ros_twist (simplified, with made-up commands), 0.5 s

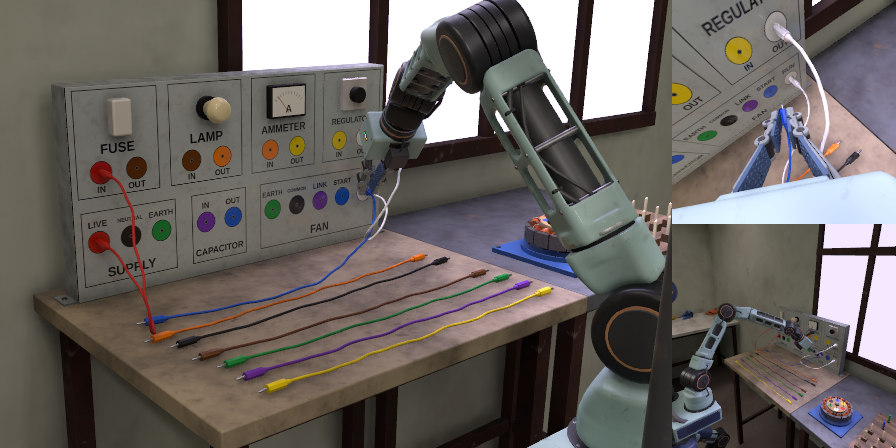R 715 -202 140, 65 -27 -71, -39 -92 -2, 11. Base. Camera -421 831 504, 74 -62 -28, -64 -77 2

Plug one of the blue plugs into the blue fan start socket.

twist: {linear: {x: 0.051, y: -0.027, z: -0.025}, angular: {x: -0.02, y: -0.02, z: 0.68}}
gripper: {position: 0.000}
cmd_vel: {linear: {x: 0.000, y: 0.000}, angular: {z: 0.000}}
